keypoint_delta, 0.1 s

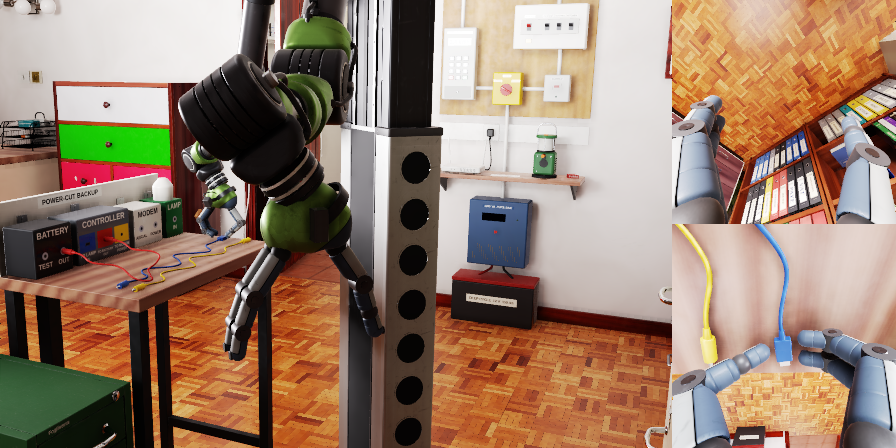R -322 451 2010, -5 100 1, -96 -5 29, 27, tips 0 -23 129, 12 22 131, -12 22 131. L -27 254 698, 0 100 0, 93 0 37, 126, tips 0 75 145, 12 -74 147, -12 -74 147. Base. Camera 1261, 0 20 98, 100 -1 0

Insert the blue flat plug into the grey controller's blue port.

R500514500505500499497500502t500499499i500500500m500500500 L500500500 B500500500
